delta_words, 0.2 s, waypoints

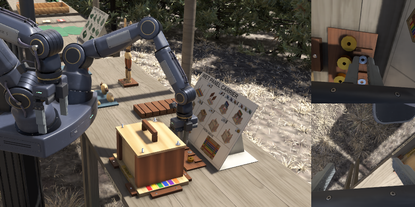R -280 488 961, 0 100 0, 27 0 96, 110. L 137 821 1423, 0 100 0, 89 0 46, 15. Base. Camera 1629, 1 41 91, 100 -2 0

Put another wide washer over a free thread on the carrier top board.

R right 0 L down 4 near 1 tipaway 0 open 8 B500500500
